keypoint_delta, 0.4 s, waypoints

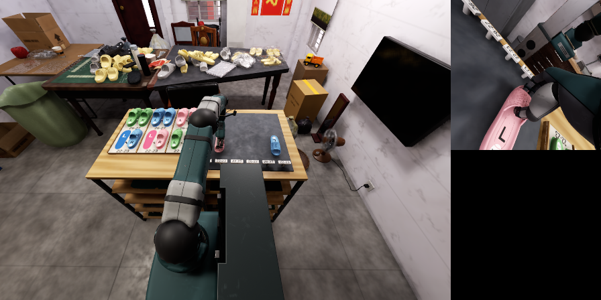R -32 690 628, -11 99 -2, 0 -2 -100, 33, tips 15 23 123, 21 70 125, 4 71 125. Base. Head -90 50. Camera 746, 0 77 64, 100 0 0

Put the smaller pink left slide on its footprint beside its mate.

R506454505445481511466497547t501508498i500493499m500495499 B500500500
